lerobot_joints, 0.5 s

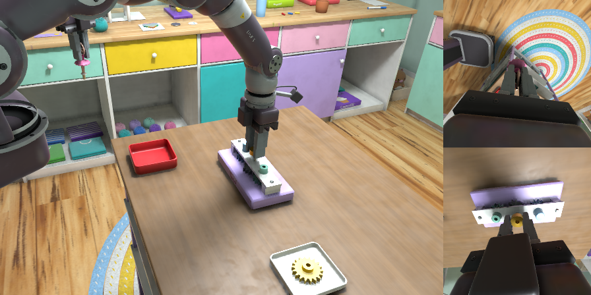R joints 13 64 18 57 0 42 -166, 555 -299 91, -1 0 -100, 45 89 -1, 25. L joints 9 35 21 85 0 39 -100, 493 262 212, 0 0 -100, 100 0 0, 14. Torso joints 790. Base. Camera -119 -693 594, 68 50 -54, 61 -80 3
{"right_j1.pos": 12.8, "right_j2.pos": 63.5, "right_j3.pos": 18.1, "right_j4.pos": 56.7, "right_j5.pos": -0.2, "right_j6.pos": 42.1, "right_j7.pos": -165.8, "right_grip.pos": 27, "left_j1.pos": 9.2, "left_j2.pos": 34.6, "left_j3.pos": 21.4, "left_j4.pos": 84.9, "left_j5.pos": 0.2, "left_j6.pos": 38.9, "left_j7.pos": -99.6, "left_grip.pos": 15, "t1.pos": 789.6, "forward.pos": 0.0, "left.pos": 0.0, "turn_left.pos": 0.0}

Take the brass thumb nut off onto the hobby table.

{"right_j1.pos": 13.0, "right_j2.pos": 62.1, "right_j3.pos": 18.1, "right_j4.pos": 57.5, "right_j5.pos": 0.0, "right_j6.pos": 42.9, "right_j7.pos": -165.9, "right_grip.pos": 0, "left_j1.pos": 9.2, "left_j2.pos": 34.6, "left_j3.pos": 21.4, "left_j4.pos": 85.0, "left_j5.pos": 0.2, "left_j6.pos": 38.9, "left_j7.pos": -99.6, "left_grip.pos": 9, "t1.pos": 789.6, "forward.pos": 0.0, "left.pos": 0.0, "turn_left.pos": 0.0}
